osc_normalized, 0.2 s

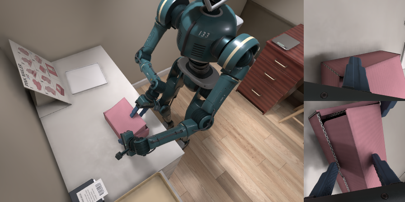R 449 21 107, 62 -4 -79, 79 -3 62, 64. L 594 87 73, 16 -65 -74, -18 -76 63, 0. Base. Camera 737 460 977, -39 -44 -81, -79 61 5

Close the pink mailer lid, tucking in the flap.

[-0.058, 0.001, -0.045, 0.009, 0.238, 0.000, -0.38, 0.000, 0.000, 0.000, 0.000, 0.000, 0.000, 1.00, 0.000, 0.000, 0.000]
